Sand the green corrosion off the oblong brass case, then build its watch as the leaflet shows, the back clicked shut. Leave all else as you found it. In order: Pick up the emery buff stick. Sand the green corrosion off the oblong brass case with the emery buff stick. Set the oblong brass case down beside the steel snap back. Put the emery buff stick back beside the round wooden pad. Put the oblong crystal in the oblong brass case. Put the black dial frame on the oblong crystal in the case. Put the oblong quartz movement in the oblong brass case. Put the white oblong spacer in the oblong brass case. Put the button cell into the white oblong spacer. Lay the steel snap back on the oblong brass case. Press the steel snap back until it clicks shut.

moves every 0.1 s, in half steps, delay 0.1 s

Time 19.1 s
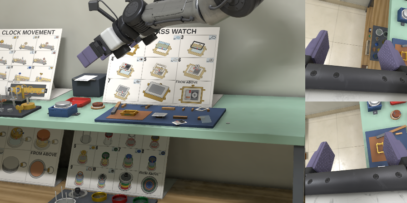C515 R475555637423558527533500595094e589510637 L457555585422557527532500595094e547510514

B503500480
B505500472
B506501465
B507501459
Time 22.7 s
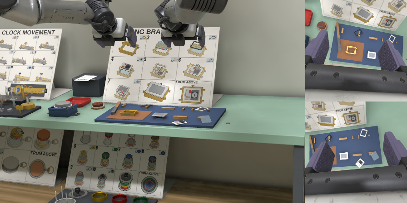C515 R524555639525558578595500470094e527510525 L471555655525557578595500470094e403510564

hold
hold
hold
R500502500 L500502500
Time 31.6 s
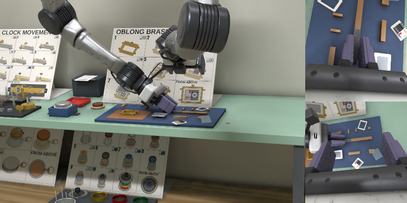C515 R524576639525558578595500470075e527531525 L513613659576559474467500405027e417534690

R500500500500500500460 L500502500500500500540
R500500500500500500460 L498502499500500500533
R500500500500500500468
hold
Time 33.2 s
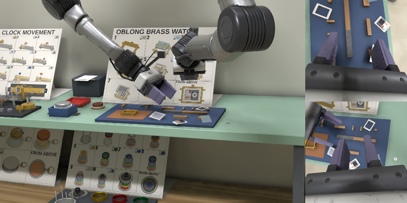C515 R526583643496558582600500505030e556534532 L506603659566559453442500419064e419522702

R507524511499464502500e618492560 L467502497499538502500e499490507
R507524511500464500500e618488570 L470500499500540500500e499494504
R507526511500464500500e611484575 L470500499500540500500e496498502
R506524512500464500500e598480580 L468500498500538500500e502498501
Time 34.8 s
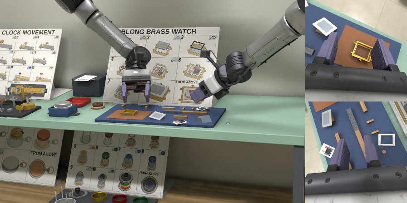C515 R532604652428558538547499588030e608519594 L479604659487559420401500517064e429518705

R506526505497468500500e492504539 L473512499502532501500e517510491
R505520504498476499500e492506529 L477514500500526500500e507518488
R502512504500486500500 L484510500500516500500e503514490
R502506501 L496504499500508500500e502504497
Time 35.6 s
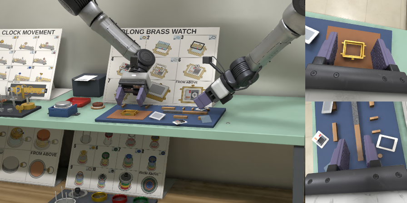C515 R533607652423559526533500595030e607520601 L475606659473559424406500533064e431520703

R492518504 L498518493500498500500
R489522504e481522498 L497524490
R491522505e482522494 L498522493
R495518503 L498520496
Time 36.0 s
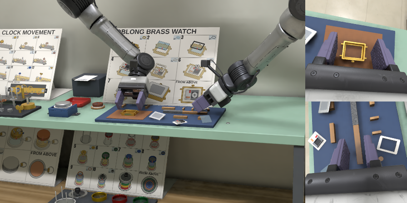C515 R531611653423558526532500595030e604524600 L475610658474559423405500532064e432523700

R496514502 L500514497
R499508502 L500508500
hold
hold
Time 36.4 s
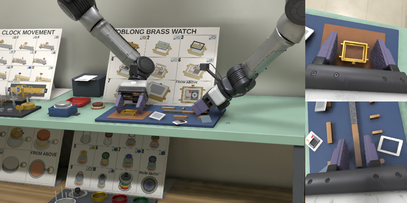C515 R530613654423558526533500595030e602526600 L474612657474559423405500532064e432524699

hold
R500502500498500499470 L498500499500500500460
L498500499500500500460
R500502500500500500500 L500500500500500500460
L500500500500500500460
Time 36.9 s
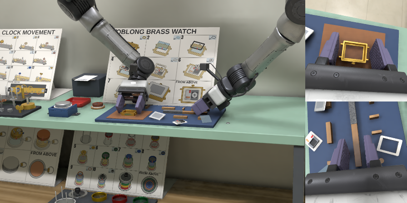C515 R531613654423559526533500595030e602526601 L474612657474559423405500532050e432524699

L500500500500500500460
L500500500500500500490
L500500500500500500490
L500500500500500500490
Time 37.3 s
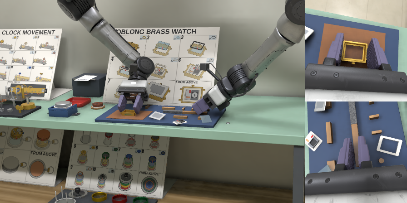C515 R531613654423559526533500595011e602526600 L474612657474559423405500532045e432524699

R498498499 L498486499
R498492499 L498464499
R498484499 L502454501500492500500
R502478501 L509460505499478502500
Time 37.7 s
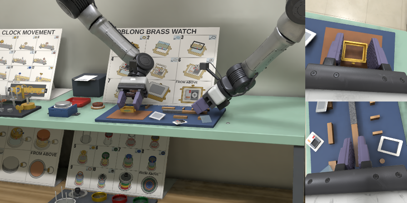C515 R530612654423559526533500595011e603525601 L474607657476559423405500530045e430521702

R500472500 L510474503496468502500e462486513
R498466499 L510486503497464500500
R495466506498504499500 L510496503497462500500
R489472514500510497500 L512498504497460500500
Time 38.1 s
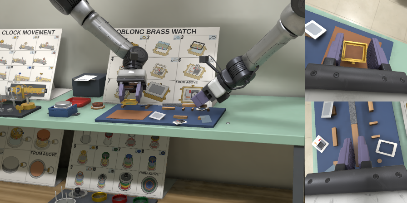C515 R530605654424559527534500594011e607520602 L477603658495558418400499506045e421519704

R482482519498512496500 L512498504496460499500
R480490522497514495500 L511498506497460498500
R480494525498514493500 L512500504498460499500
R480496525498514493500 L512498504498460499500e458502492
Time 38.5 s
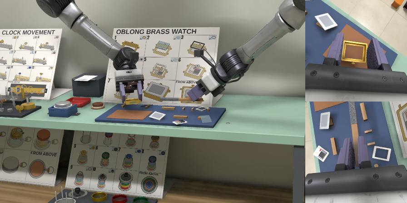C515 R526602659429563533543500590011e607517610 L479603659519556419403500477045e411521702

R481496524497514495500 L512498504497460500500
R481496524497516495500 L512496507498462499500
R481496524497516495500 L511498506497462498500
R481496524497514495500 L509498505497460498500
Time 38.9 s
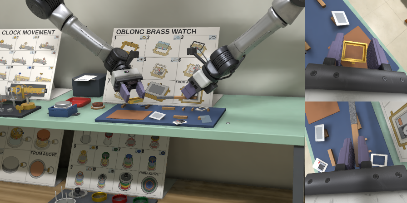C515 R523602664436566539553500585011e605514621 L482602660541554427413500451045e403522700

R480496522497514495500 L509498507498460499500
R481496524497514495500 L509498507498460499500
R481498524497514495500 L511498506497460498500
R481498524497516495500 L511498506497462498500
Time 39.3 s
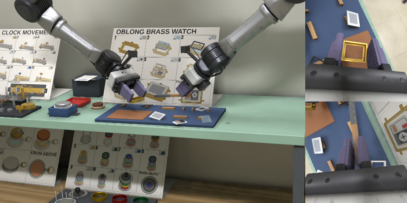C515 R518601669444570544562501578011e602513630 L484602661563552443433499426045e394524695

R480496522497516495500 L511498506500462497500
R481494524497514495500 L509496507500460497500
R485496519497512495500 L508496506500460497500
R488498516497510498500 L508498506500460497500
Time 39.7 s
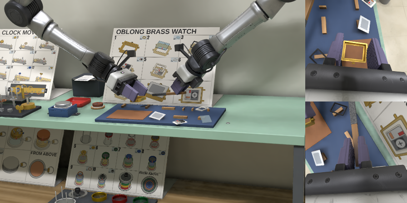C515 R515600673450573547569500572011e598512638 L486601663576551460453500412045e387527689

R490498513498508499500 L511498506500460497500
R494500511498506499500 L511498506500462497500
L509498507500462497500
R498500503 L508498506500460497500
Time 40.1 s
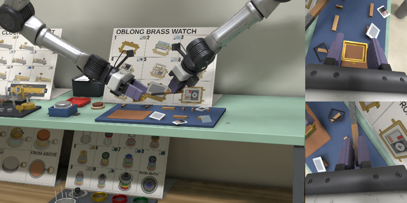C515 R513600676453574549572500569011e596513640 L488601664585549483480500402045e382531681

L508498506500460497500
L508498506500460497500e482534432
L509496507500462497500e487534426
L508498503500462497500e493534425
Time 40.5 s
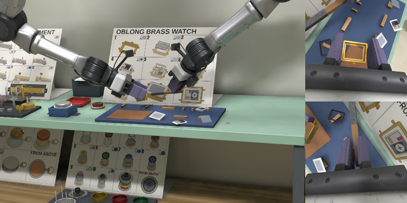C515 R513600676453574548572501569011e596512640 L490600666587548507508500400045e378538668

L508498506501460496500e499532428
L508498506502460497500e503532428
L508496506502460497500e509530431
L508498506502460497500e513528431
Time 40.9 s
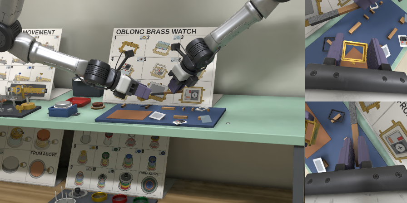C515 R513600675453574548572501569011e596513640 L491600667582545535539500408045e379544653

L508498506502460497500e519528434
L506498505501462498500e525526436
L506498505501466498500e525520446
L505498504501474498500
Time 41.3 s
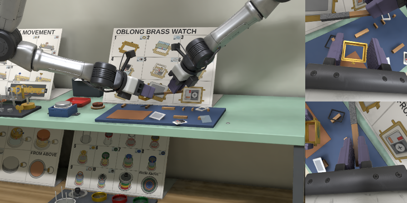C515 R513600675453574548572501569011e596512640 L492600668572544554560500420045e383549640

L503498502501482498500
hold
hold
hold
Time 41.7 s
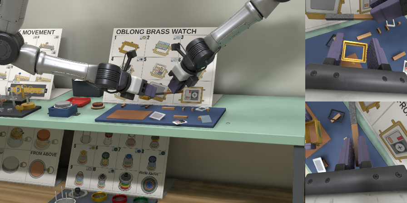C515 R513600676453574549572501569011e596513640 L493599669568543560566500425045e385551637

hold
R498498483505500504500 L502500501496500505500
R496498463509502507500 L502500501493500509500
R493500438514502511500 L502502501487500513500
R491498427518502516500 L502502501486500514500
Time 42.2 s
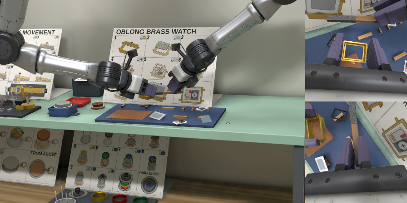C515 R513600671451570552572500569011e598518630 L493599669566548558566500425045e386550639

R490498431516502515500 L500500503487502513500
R491500444514502511500 L500500500491502511500
R486498463 L502500501495500506500
R489500471503500502500
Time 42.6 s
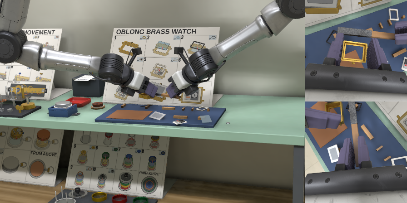C515 R510600657446559559573499568011e600525613 L493600669561558553565500424045e386550644

R515500461
R535502449e527486453 L499500502
R511500483499498502500e509494492
R465500538e477512543
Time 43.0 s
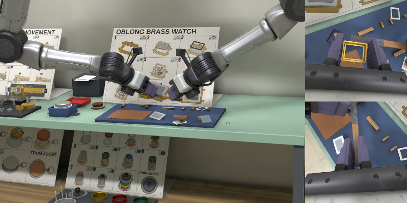C515 R514600649446559560574499567011e602524607 L493600669561559553566500424045e386550644

R433498575e456520575
R439500564e458516569
R489500511
R536500457
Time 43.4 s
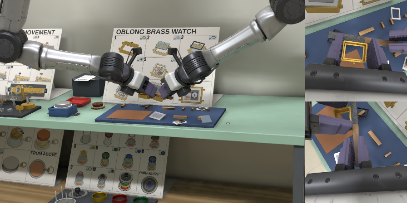C515 R503600662445558560574499568011e596527619 L493600669561559553566500425045e386550644

R563502427
R556500435
R511500486
R463500540e476512547
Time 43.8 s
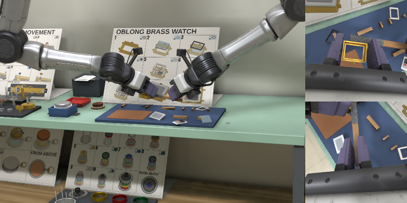C515 R514600649445558560574500568011e603524607 L493600669561559553566500424045e386550644

R436500572e457520581
R441498565
R487500513
R535500459
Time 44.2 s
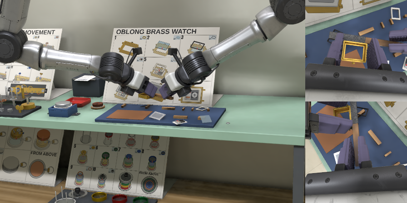C515 R504599661445558560574499568011e596527618 L493600669561559553566500425045e386550644

R563502427 L504500498
R558500433
R511500486e509492489
R462500539e474512549
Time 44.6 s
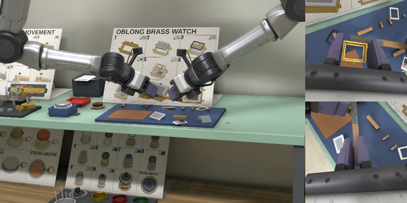C515 R514600649445558560574499568011e602524607 L493600669561559553566500424045e386550644

R435498573e457520578
R441498565e458518569
R487500513e489504517
R535500459e525488461
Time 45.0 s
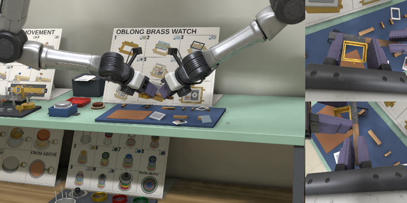C515 R503599662445558560574499568011e596527618 L493600669561559553566500425045e386550644

R563502427
R558500433
R511500486
R462500539
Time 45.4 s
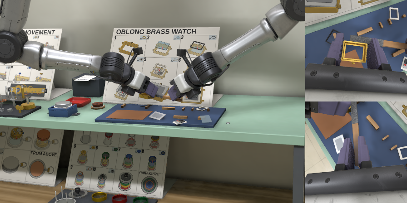C515 R514600649445559560574500568011e603524607 L493600669561559553566500424045e386550644

R435498573
R440498567
R486500514e489502524
R534500460e526486467
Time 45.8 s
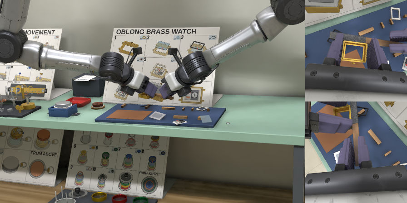C515 R504599661445558560574499567011e596527618 L493600669561559553566500425045e386550644

R563500427e544478431
R556500432
R511500486
R462500542
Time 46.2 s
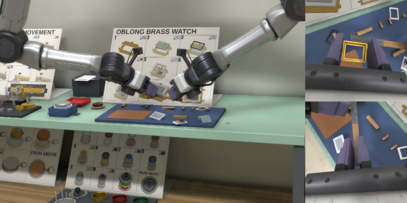C515 R514600650446558560574500567011e602524607 L493600669561559553566500424045e386550644

R435500573
R441498565
R487498513
R534500460e526488467
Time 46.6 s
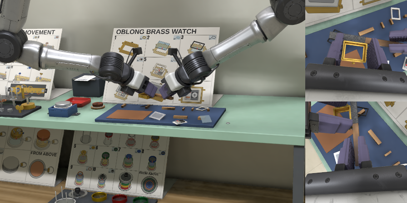C515 R504599661445558560574499568011e596527617 L493600669561559553566500425045e386550644

R561502429e544478435
R556500435
R512500484
R462500539
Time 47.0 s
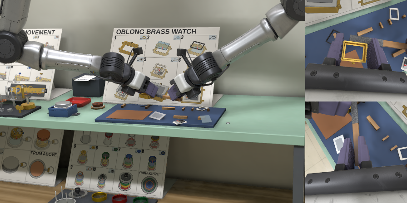C515 R514600649445559560574500568011e603524607 L494600669561559553566500425045e386550644

R435500573
R440498567
R487500513e490502523
R535500459
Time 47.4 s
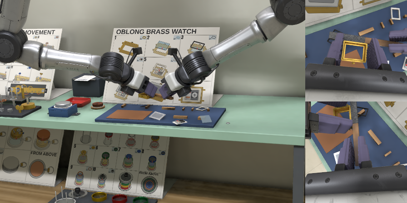C515 R504599661445558560573499568011e596527618 L493600669561559553566500425045e386550644

R563502427
R556500432
R511500486
R467500535
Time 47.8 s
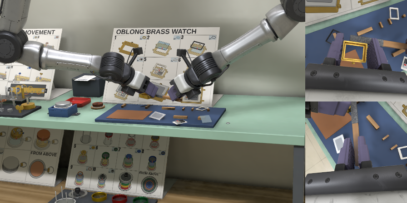C515 R514600649445558560574500568011e603524606 L493600669561559553566500425045e386550644

R460500545
hold
hold
hold
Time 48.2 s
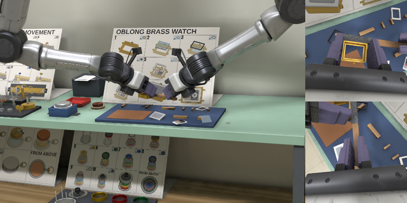C515 R509600655445558560574499568011e599526612 L493600669561559553566500425045e386550644

R472500529
R456500547502498501500e468512554
R484498518
R533498462
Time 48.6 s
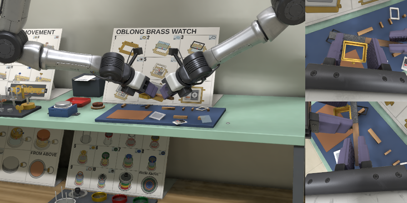C515 R504600661445557560573499568011e596527617 L493600669561559553566500425045e386550644

R564502426
R556500432
R510500487
R462500542
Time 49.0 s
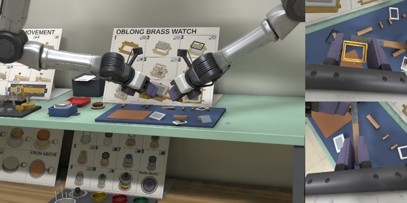C515 R514600649445558560574499568011e603525605 L494600669561559553566500424045e386550644

R435498573e457520581
R441498565e458516576
R487500513e488502521
R535500459
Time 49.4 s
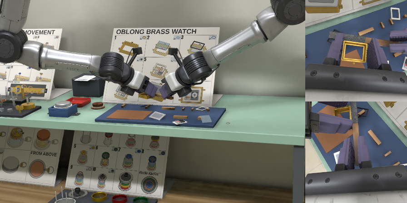C515 R504599661445557560573499568011e596527617 L493600669561559553566500425045e386550644

R563502427
R558500433500500500500
R511500483
R463500540
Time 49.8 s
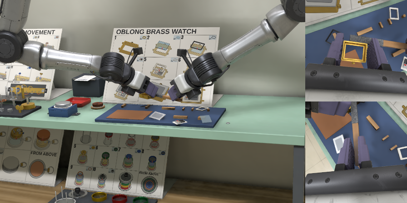C515 R514600649445558560574499568011e603524605 L493600669561559553566500425045e386550644

R435500573e457522581
R440498567
R487498513
R535500459
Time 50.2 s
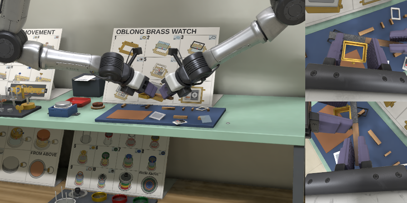C515 R504599661445557561573499568011e596528617 L493600669561559553566500425045e386550644

R563502427
R556500432
R511500486e509494489
R463500540e477512548
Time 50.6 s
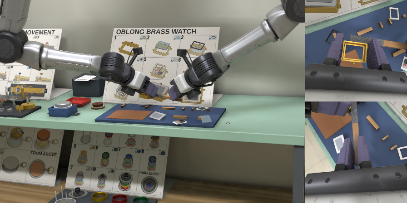C515 R514600649445558561574499567011e602525605 L493600669561559553565500424045e386550644

R435500573e458520579
R442500564
R487500510
R535500459
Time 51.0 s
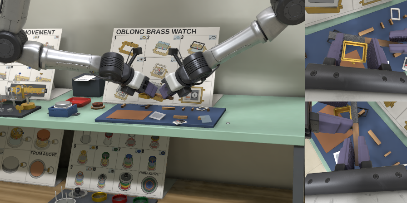C515 R504600661445557561574499568011e596528617 L493600669561559553566500425045e386550644

R563500427
R556500432
R511500486e509492489
R463500540e477512548
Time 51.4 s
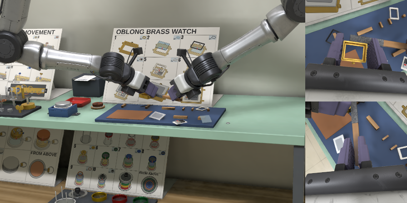C515 R514600649445558561574499568011e602525605 L493600669561559553566500424045e386550644

R435500573e458522579
R441500565
R486500512
R535500459
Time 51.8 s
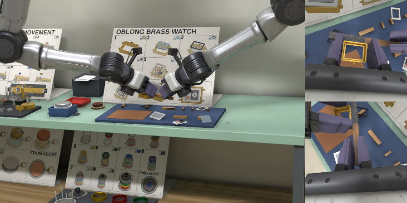C515 R503599661445557561574499568011e596528617 L493600669561559553566500425045e386550644

R564502426
R558500433
R511500486e509492489
R463500540e476510550
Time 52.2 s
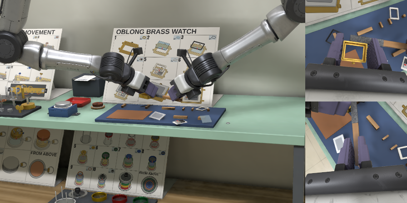C515 R514600649445558560574499568011e602525605 L493600669561559553566500424045e386550644

R436498572
R441500565
R486500512
R535500459
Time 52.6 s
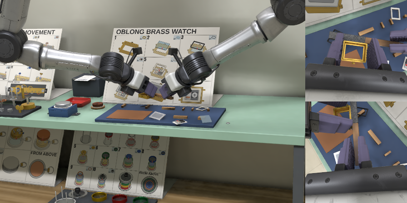C515 R504600661445557561574499568011e596528616 L493600669561559553566500425045e386550644

R564502426
R558500433
R511500486e510494490
R463500540e476512550
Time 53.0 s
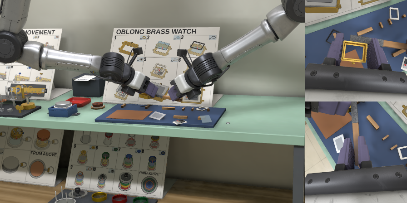C515 R514600650445558560574499568011e603525605 L494600669561559553566500425045e386550644

R435498573
R441498565
R486500512
R533500458
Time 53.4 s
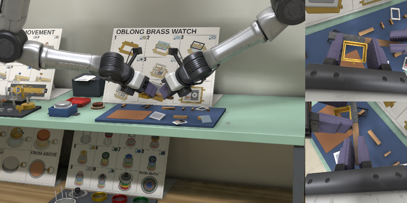C515 R504599661445558561574499568011e596528616 L493600669561559553566500425045e386550644

R563502427
R558500433
R511500486e509494489
R463500540
